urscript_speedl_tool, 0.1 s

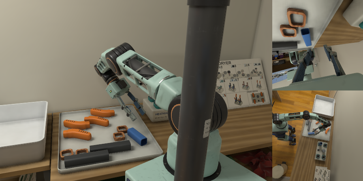R 10 492 996, 60 65 -47, 67 -9 74, 54. Base. Camera 608, 0 35 94, 100 -1 0

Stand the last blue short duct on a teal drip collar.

speedl(in_tool([-0.001, -0.074, 0.050, 0.57, 0.18, 0.25]), a=5)
rq_move(156)
set_base([0.000, 0.000, 0.00])
